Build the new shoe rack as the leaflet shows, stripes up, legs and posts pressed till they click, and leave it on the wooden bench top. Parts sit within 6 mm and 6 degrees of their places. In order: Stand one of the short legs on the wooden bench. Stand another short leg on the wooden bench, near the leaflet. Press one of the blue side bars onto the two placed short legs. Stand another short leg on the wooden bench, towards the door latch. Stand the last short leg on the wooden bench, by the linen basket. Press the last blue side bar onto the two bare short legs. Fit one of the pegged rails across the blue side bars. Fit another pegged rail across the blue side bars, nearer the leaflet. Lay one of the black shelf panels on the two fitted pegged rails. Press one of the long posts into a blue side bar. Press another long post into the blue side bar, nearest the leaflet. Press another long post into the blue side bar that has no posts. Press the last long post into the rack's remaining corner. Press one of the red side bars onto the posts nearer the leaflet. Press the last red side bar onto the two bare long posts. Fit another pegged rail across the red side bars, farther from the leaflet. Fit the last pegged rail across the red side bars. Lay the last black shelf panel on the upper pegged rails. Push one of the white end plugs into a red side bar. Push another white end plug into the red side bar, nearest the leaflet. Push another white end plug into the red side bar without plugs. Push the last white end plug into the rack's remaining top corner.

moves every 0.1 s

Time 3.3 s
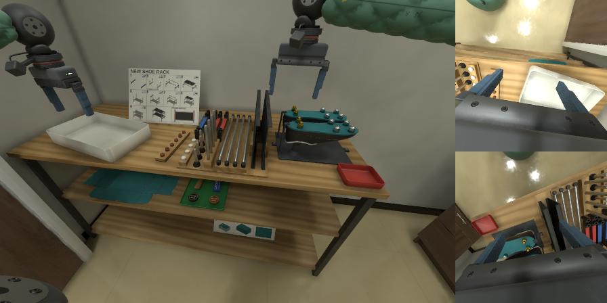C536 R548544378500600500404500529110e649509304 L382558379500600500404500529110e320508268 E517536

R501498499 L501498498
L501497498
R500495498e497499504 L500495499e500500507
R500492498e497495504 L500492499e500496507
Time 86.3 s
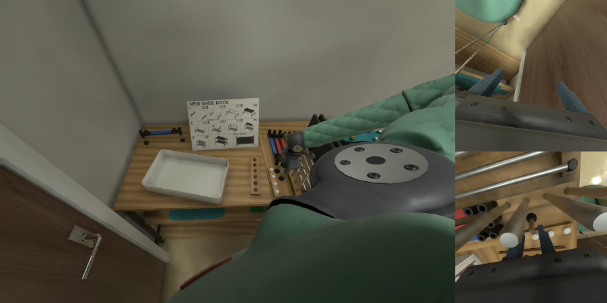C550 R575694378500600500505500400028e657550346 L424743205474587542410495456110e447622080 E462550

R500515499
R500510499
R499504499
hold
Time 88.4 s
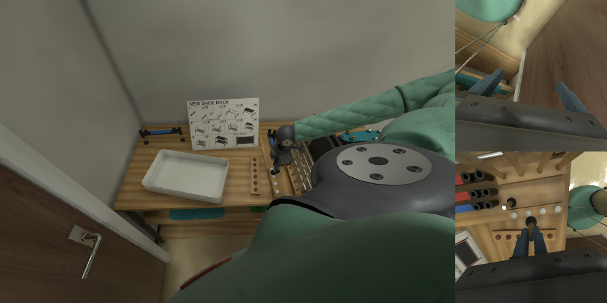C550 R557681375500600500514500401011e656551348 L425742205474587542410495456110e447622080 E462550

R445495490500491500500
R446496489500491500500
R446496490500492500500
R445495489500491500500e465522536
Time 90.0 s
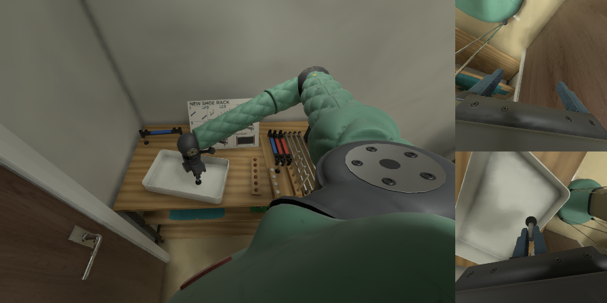C550 R463676358500600499564499423011e578583398 L426743205475587542410495456110e449622080 E462550

R446495489501491501500
R447496490501492501500e443506507
R446496489500491501500e441503505
R448495490500491500500
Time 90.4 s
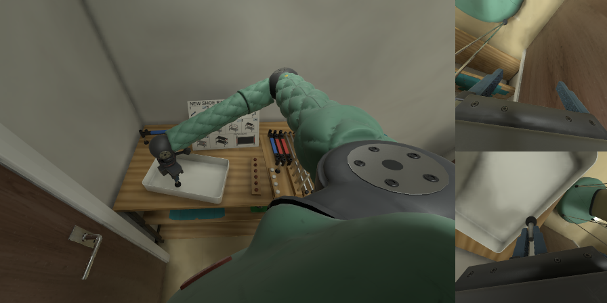C550 R439675354500600500573500432011e554586402 L426743205475587542410495456110e449622079 E462550

R447495489500491500500
R447496490500491500500
R447496490500492501500
R448496490500492501500e447502492
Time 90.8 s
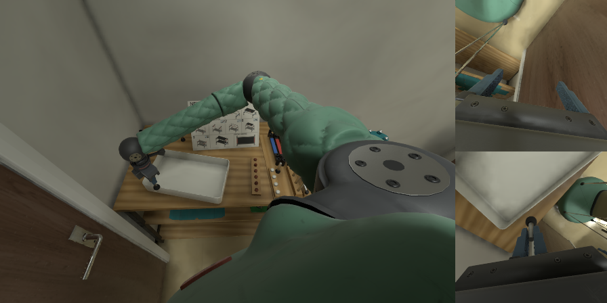C550 R415674350500600500582499442011e530588400 L426743205475587542410495456110e450622080 E462550

R447496490501491501500e445499490
R448497491501491501500e446501487
R449500491500491501500e450504485
R451506491500492501500e452506483
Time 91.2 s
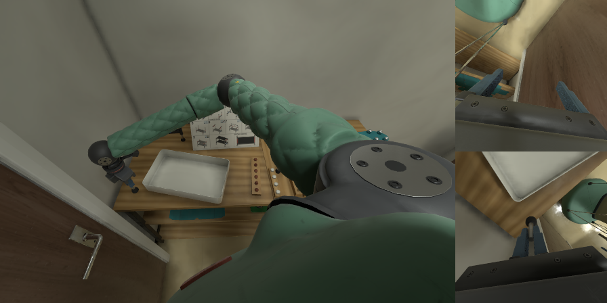C550 R392674346500600500589500454011e507588395 L426743205475587542410495456110e450622080 E462550

R457511492500493501500
R473519495500495501500
R487527497
R497535495
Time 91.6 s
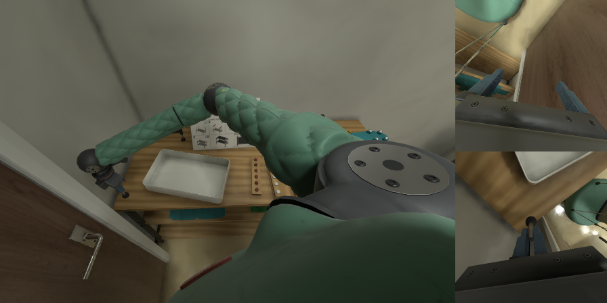C550 R381684344500600500591500459011e495593389 L427742205475587542410495456110e451622080 E462550

R500539492
R501532492e491517489
R500520492
R501509495
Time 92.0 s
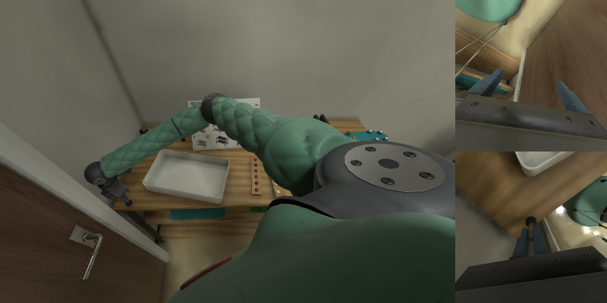C550 R381697340500600500591500459011e492601385 L427743205475587542410495456110e451622080 E462550

hold
hold
hold
hold
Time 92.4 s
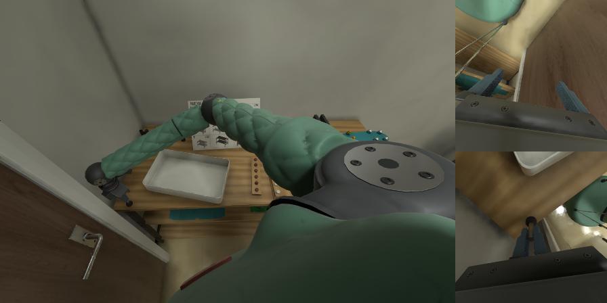C550 R381697340500600500591500459011e492601385 L427743205475587542410495456110e451622080 E462550

hold
hold
R503498500
hold
hold
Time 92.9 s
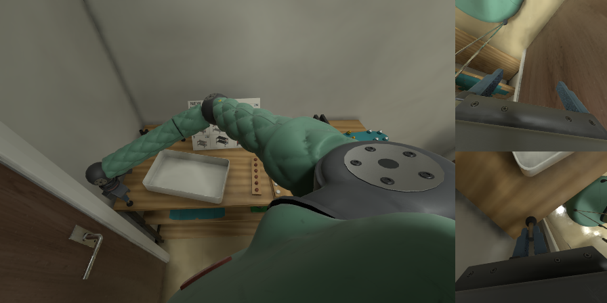C550 R381697340500600500591500459011e493601385 L427743205475587542410495456110e450622080 E462550

hold
R501502500
R501505500500499499500
R501506499
R501505499
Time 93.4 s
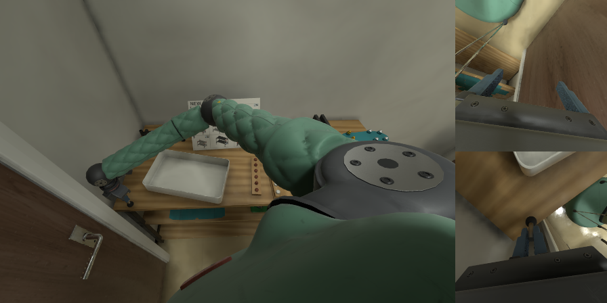C550 R381699340501600500592499460011e492602384 L427743205475587542410495456110e450622080 E462550

R502505500
R502504500
R501502500
hold
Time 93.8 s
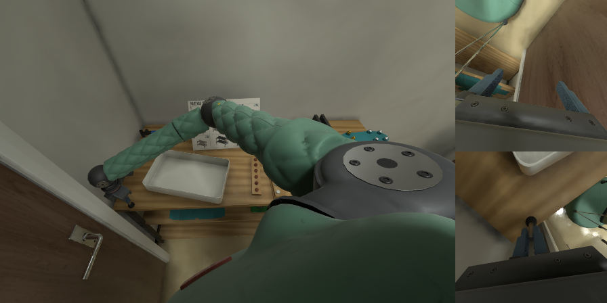C550 R381701340501600500592499460011e492604383 L427743205475587542410495456110e450622080 E462550

R501499500
hold
R501499500500500501515
hold
hold
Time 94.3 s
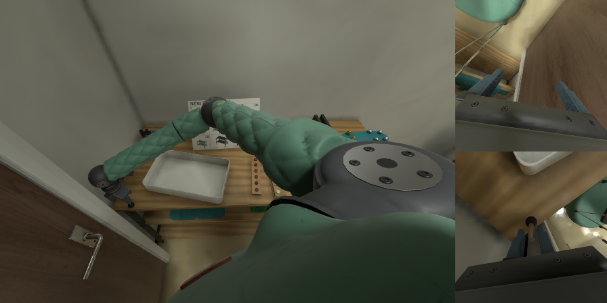C550 R381701340500600500592500460026e492604384 L427743205475587542410495456110e450622080 E462550

hold
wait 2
R502488500
R502478500
R502469500
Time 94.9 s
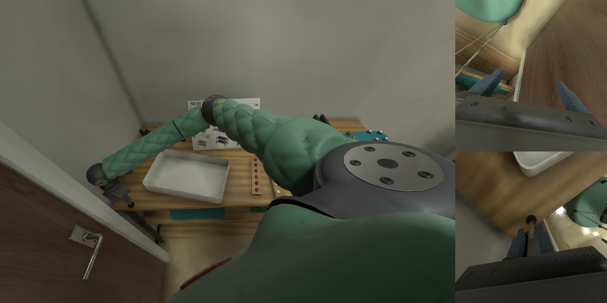C550 R381697340500600500592500460026e493602385 L427743205475587542410495456110e451622080 E462550

R506467500500501499503e501483507
R514474503e509485510
R525486506500502500500e518492511
R539495510500504500500
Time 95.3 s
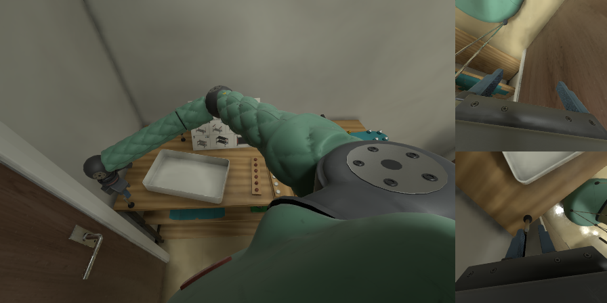C550 R387687342500600500591500458029e498596390 L427743205475587542410495456110e451622080 E462550

R547497512500504500500
R552500513500504500500
R553499513500504500500e546496514
R552499512500504500500e546495512
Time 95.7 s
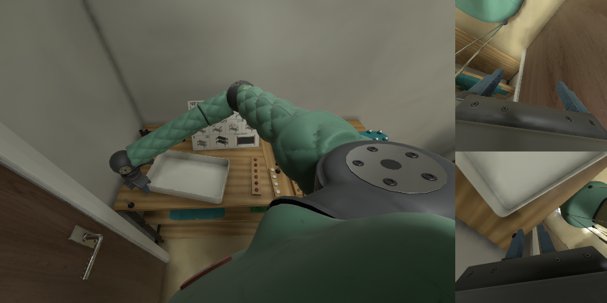C550 R408686347500600500588500453029e518594396 L426743205475587542410495456110e450622079 E462550

R552499513500505500500e548495510
R553500513500505500500e550495508
R553500513500505499500e550493507
R554500513499505499500
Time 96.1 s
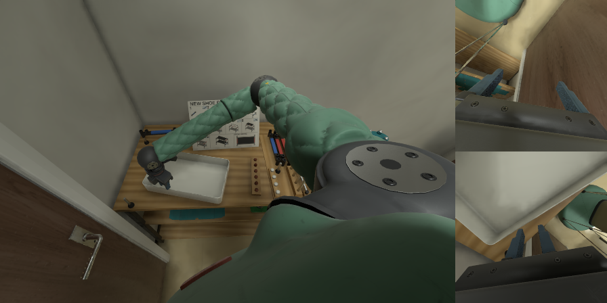C550 R431687353500600501584500446029e540592400 L426743205475587542410495456110e450622080 E462550

R553500513499504500500
R553500513500504500500
R552500513500504500500
R552499513500505500500e551488496
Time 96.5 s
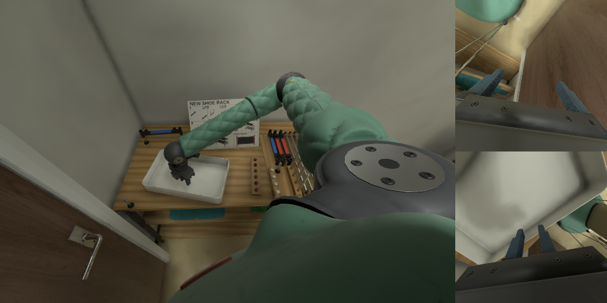C550 R454687359500600500581500441029e564589400 L426743205475587542410495456110e449622079 E462550

R552499514500505499500
R551499513500504499500
R551500512500504500500
R552500512500505500500
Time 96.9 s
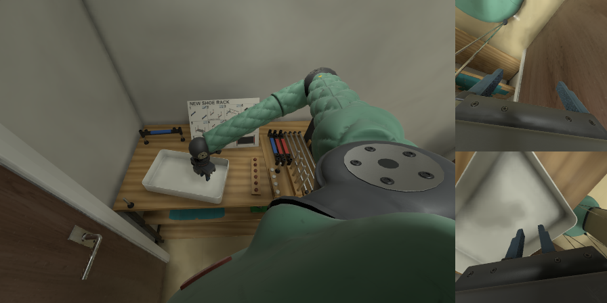C550 R476687365500600500576500435029e588583396 L426742205475587542410495456110e449622079 E462550

R552500512500505500500e550484484
R552500513500504500500e548483482
R552499513500504499500e548483480
R552499512500505499500e546483478
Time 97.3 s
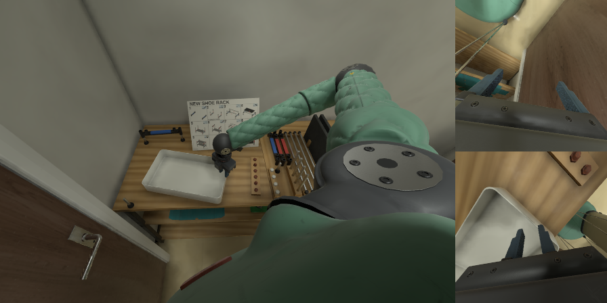C550 R499688371500600500572500430029e610576388 L425743205475587542410495456110e448622080 E462550

R551499512500505500500
R550499512500505500500
R551499512501505500500
R552499512501504500500
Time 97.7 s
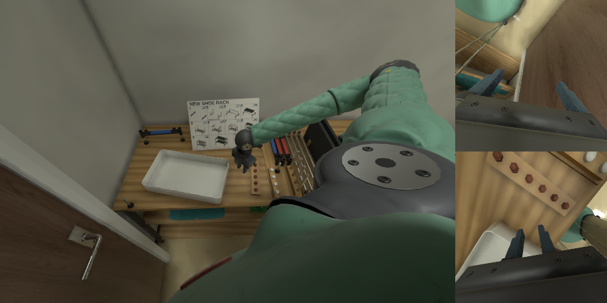C550 R522688377500600500566500425029e629568376 L425743205475587542410495456110e448622080 E462550

R551499512500504500500
R550499512500505499500
R552499513500505499500
R552499513500504500500
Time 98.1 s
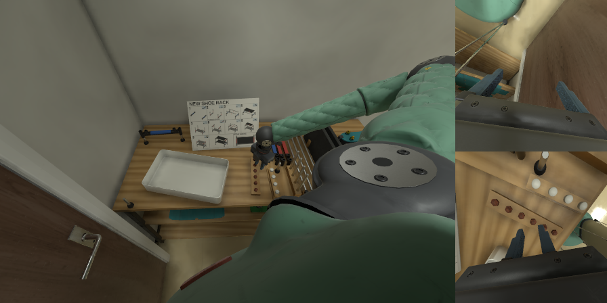C550 R544688383500600500561500420029e644560363 L425743205475587542410495456110e447622080 E462550

R551499512500504500500
R550499511500505500500
R545499510500504500500e520487475
R533499508501503500500e515492481
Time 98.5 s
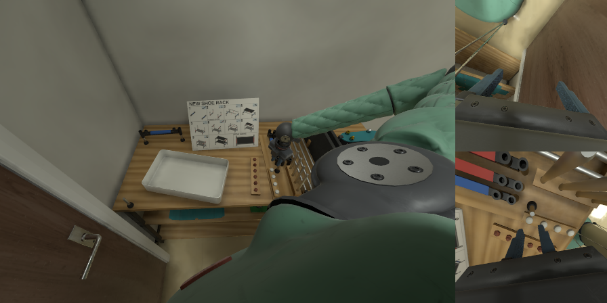C550 R566688388500600500555500417029e654553351 L425742205475587542410495456110e447622080 E462550

R521499505501502499500e509495489
R511498502500501499500e505497495
hold
hold
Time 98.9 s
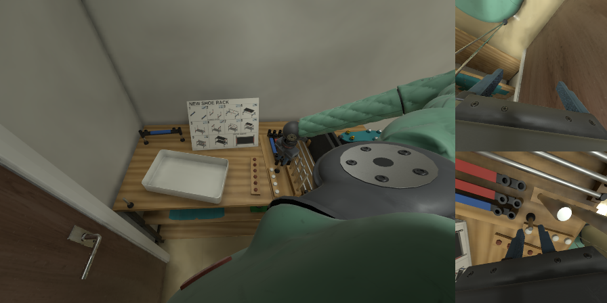C550 R572688390500600500554500416029e656552347 L424742205475587542410495456110e447622080 E462550

hold
hold
hold
R498499499
hold
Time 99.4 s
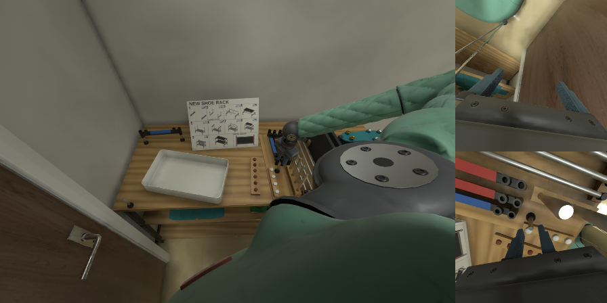C550 R571688390500600500554500416029e656552348 L424742205475587542410495456110e447622080 E462550

hold
hold
hold
hold
R499498498
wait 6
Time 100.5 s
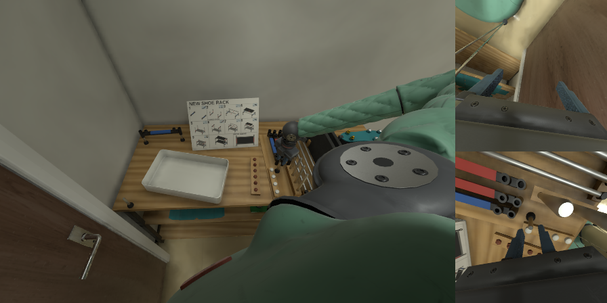C550 R571688390500600500554500416029e656552348 L425742205475587542410495456110e447622080 E462550

R500506500
R499513500
R499517500
R500518500
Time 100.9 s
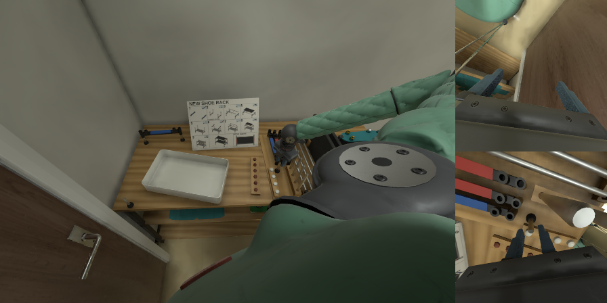C550 R571694390500600500554500416029e654553351 L425742205475587542410495456110e447622080 E462550

R499515500
R499511499
R500505498
hold
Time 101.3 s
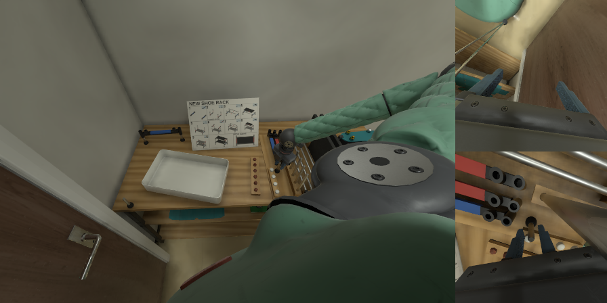C550 R571699390500600500554500416029e652555354 L425742205475587542410495456110e447622080 E462550

hold
R499498499500500500471
hold
hold
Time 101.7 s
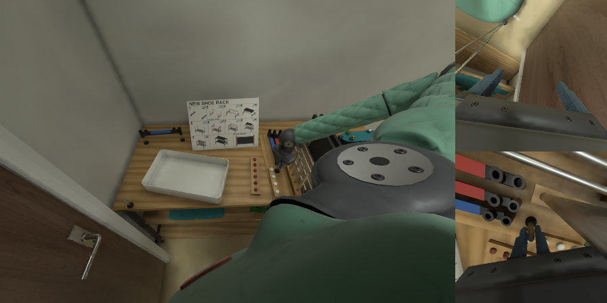C550 R571699390500600500554500416011e652555354 L425742205475587542410495456110e447622080 E462550

hold
hold
hold
R500488499
R500477499
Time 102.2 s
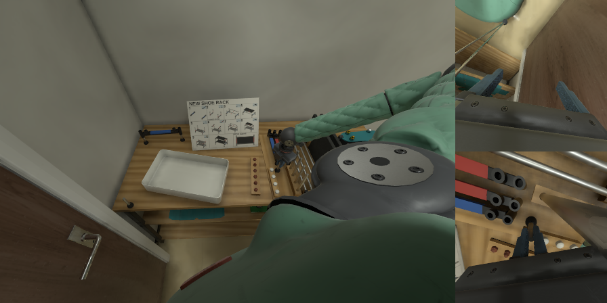C550 R571696390500600500554500416011e653555353 L425742205475587542410495456110e447622080 E462550

R500469499
R499466498
R491471495500499500500
R481480492500498500500
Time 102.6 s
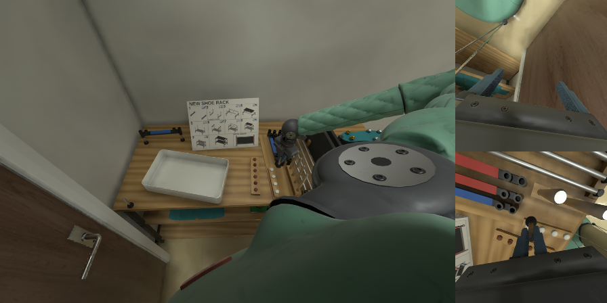C550 R568684389500600500555500416011e657551347 L424742205474587542410495456110e447622080 E462550

R467486488500496500500
R456490484500494500500
R450492482500494500500
R449494480500494500500
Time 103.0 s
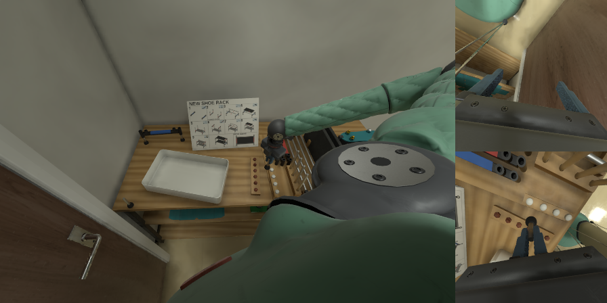C550 R550680382500600500561500421011e652554354 L425742205475587542410495456110e447622080 E462550

R448494479500493500500
R450495480500494500500
R449495480500494501500e468516532
R450495480500494501500
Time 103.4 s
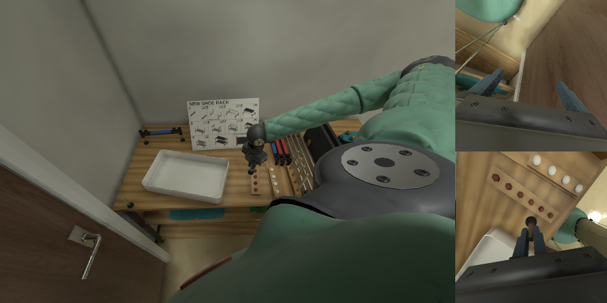C550 R527679374500600500569500427011e639563368 L425743205475587542410495456110e447623080 E462550

R450494480500494500500
R451495479500493500500
R450494480500493500500e456518530
R450495480500494500500e452516530
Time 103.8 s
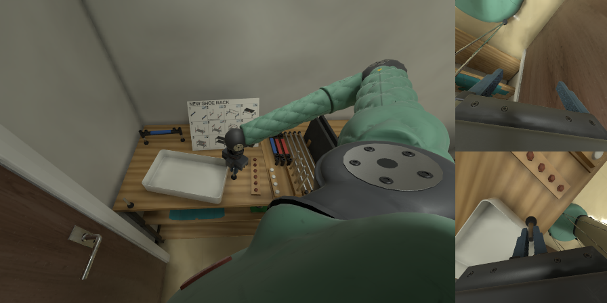C550 R506677365500600500576500435011e622571381 L425743205475587542410495456110e448622080 E462550

R449495480500494500500e449515529
R450494480500494501500
R450494480500494501500
R450495479500494500500
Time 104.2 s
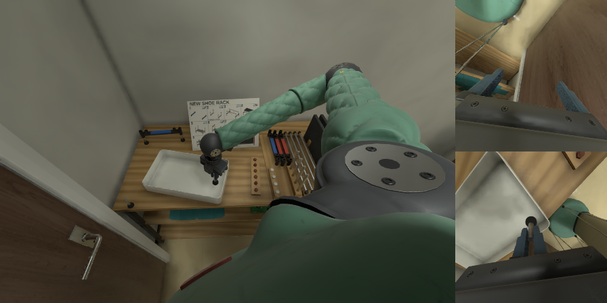C550 R484675357500600500581500442011e599578393 L425743205475587542410495456110e448622080 E462550

R451495480500493500500e442514518
R449495479500493500500e439511517
R449495479500494500500e439510514
R451496480501494501500
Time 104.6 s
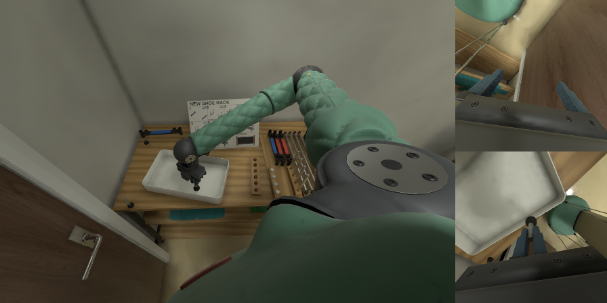C550 R462674348500600500587500450011e574583400 L426743205475587542410495456110e449622080 E462550

R450498480501494501500
R451501480500494500500
R457507483500494500500
R464513486500495501500
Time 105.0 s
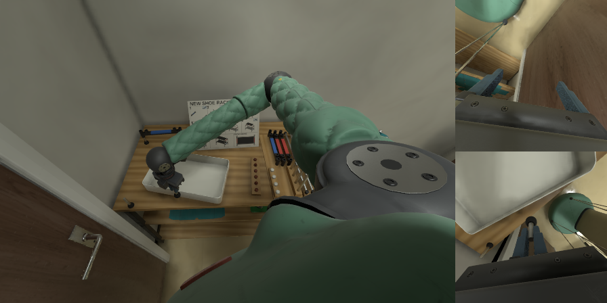C550 R442676340500600500591500458011e549589401 L426743205475587542410495456110e449622080 E462550

R479522492e473513496
R493529499
R502535508
R504537516
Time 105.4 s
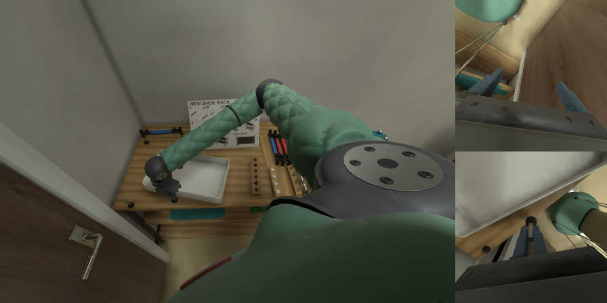C550 R438690342500600500591500459011e543595399 L426743205475587542410495456110e450622080 E462550

R504529517500499500500
R503517513
R502508507
hold
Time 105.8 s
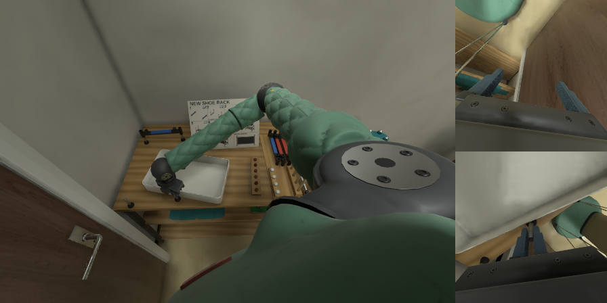C550 R439697346500600500592500460011e544598398 L426743205475587542410495456110e449622079 E462550

hold
hold
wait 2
R502498500
hold
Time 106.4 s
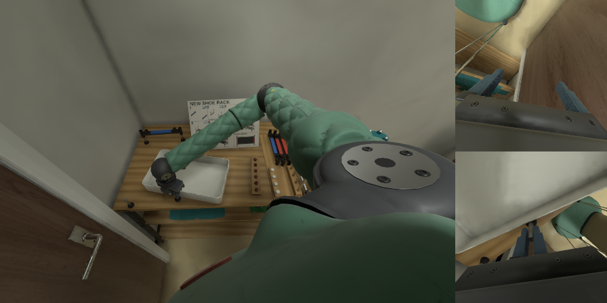C550 R439697346500600500592500460011e545598398 L426743205475587542410495456110e449622080 E462550

R502499500
hold
hold
hold
R501502500
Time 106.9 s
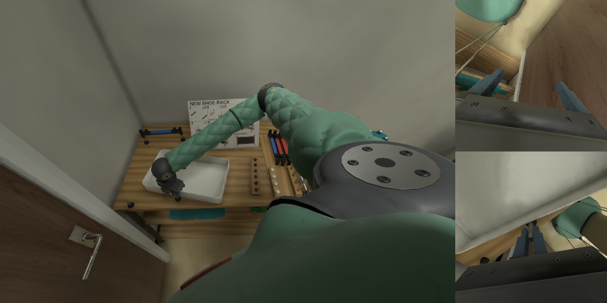C550 R439697346500600500592500460011e545598398 L426743205475587542410495456110e449622080 E462550

R501504500
R501505499
R501505499
R501506500
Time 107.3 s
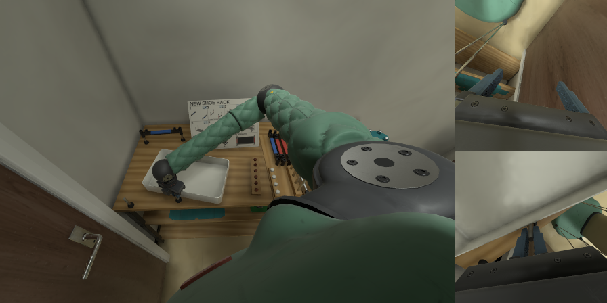C550 R439700346500600500592500460011e545600398 L426743205475587542410495456110e449622080 E462550

R501505500
hold
hold
R501499500500500500515
hold
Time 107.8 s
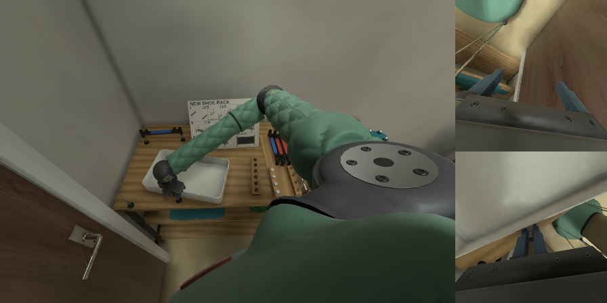C550 R439701346500600500592500460015e545600397 L426743205475587542410495456110e449622080 E462550

hold
hold
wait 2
R501489499e498493502
R501479499e500488504
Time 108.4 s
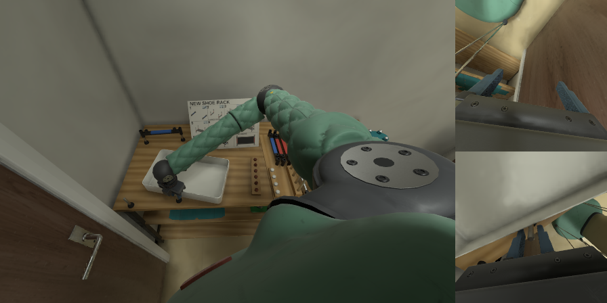C550 R439700346500600500592500460026e544599398 L426743205475587542410495456110e449622080 E462550

R501470500500501500500e502486505
R505468501500501500540e506485505
R512475505500503500500
R522486509500505500500
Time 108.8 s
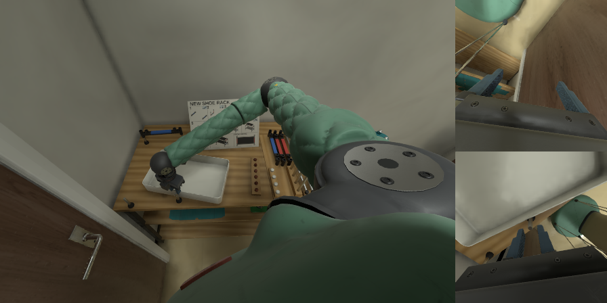C550 R442688347500600500591500458036e549593400 L426743205475587542410495456110e450622080 E462550

R534496514500507500500
R543500518500510500500
R548502520500511500500
R549502521500511500500e551488495
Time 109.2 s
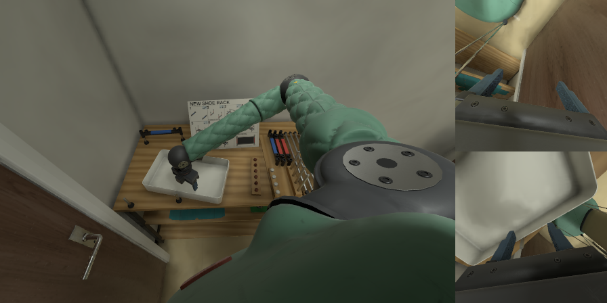C550 R458688355500600500584500446066e568590399 L426743205475587542410495456110e449622080 E462550

R549502521500511500500
R547502521500511500500
R548502521500512500500
R548502520500512500500
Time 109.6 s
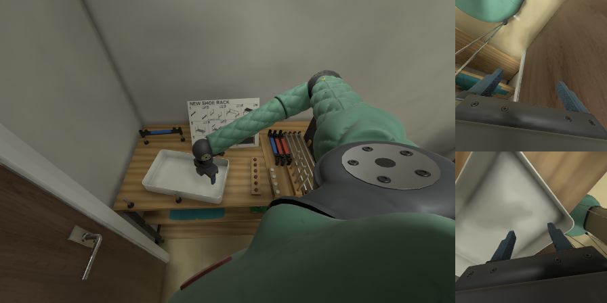C550 R479689365500600500573500432066e591585394 L426742205475587542410495456110e449622080 E462550

R548502520500511500500
R548502521500511500500e545483483
R547502520500511500500e540482483
R547502521500511499500
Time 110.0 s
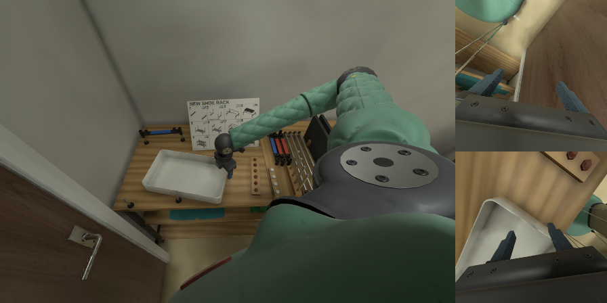C550 R500691374499600500560500420066e611578386 L425743205475587542410495456110e448622080 E462550

R547502520500511499500
R547501520500512500500
R548501520501512500500
R548501520501511500500
